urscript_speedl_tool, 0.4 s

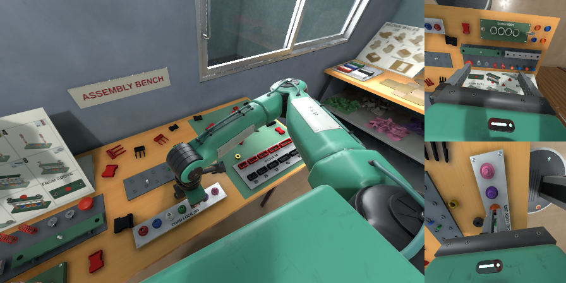R -62 524 221, 0 100 0, 50 0 -87, 7. L -502 284 54, 1 100 -1, -91 0 -42, 110. Base. Camera 570, 0 74 68, 100 0 0

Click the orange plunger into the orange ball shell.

speedl(in_tool([0.001, -0.001, 0.009, 0.00, 0.00, 0.00]), a=5) # right
rq_move(255) # right
speedl(in_tool([0.000, 0.000, 0.000, 0.00, 0.00, 0.00]), a=5) # left
rq_move(0) # left
set_base([0.000, 0.000, 0.000])
